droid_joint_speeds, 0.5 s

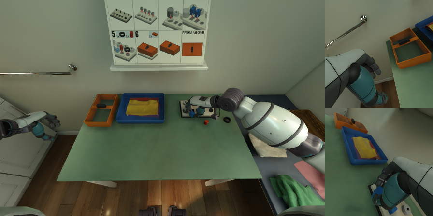R joints 43 56 -40 120 57 -54 3, 591 -190 101, 5 6 -100, 72 69 8, 25, tips 22 36 153, 30 82 154, 6 81 155. L joints 38 111 -58 130 30 -32 85, 440 548 161, -1 -1 -100, -97 -26 1, 56, tips 22 -19 154, 30 -96 155, 6 -96 155. Torso joints 509. Base. Head 0 52. Camera 171 0 692, 61 0 -79, 0 -100 0

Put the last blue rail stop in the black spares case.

[-0.06, -0.11, 0.10, 0.01, -0.44, -0.17, 0.56, 0.91, 0.000, 0.000, 0.000, 0.000, 0.000, 0.000, 0.000, 0.000, 0.000, 0.00, 0.00, 0.00, 0.00, 0.00, 0.00, 0.00, 0.53, 0.000, 0.000, 0.000, 0.000, 0.000, 0.000, 0.000, 0.000, 0.000, 0.000, 0.000, 0.000, 0.000, 0.00, 0.00]
